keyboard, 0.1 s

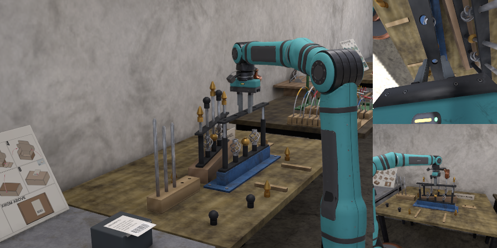R 221 391 1850, 0 100 0, -84 0 55, 30. Base. Camera 1410, -1 23 97, 100 3 0

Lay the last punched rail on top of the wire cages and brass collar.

> f8 x10
